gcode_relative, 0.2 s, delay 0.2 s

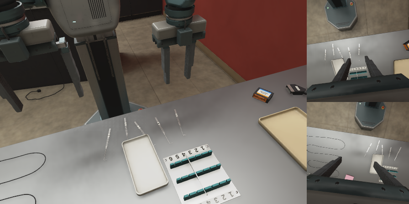R 646 -134 257, 0 0 -100, 0 100 0, 128. L 609 209 199, -2 0 -100, 0 100 0, 56. Camera 1057 7 548, -71 19 -68, 31 95 -6

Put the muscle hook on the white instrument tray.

T1 G91 G1 X-0.2 Y-7.2 Z-0.3
T2 G91 G1 X40.5 Y-7.8 Z-20.3 A0.3 B0.4 C0.0 S32.0
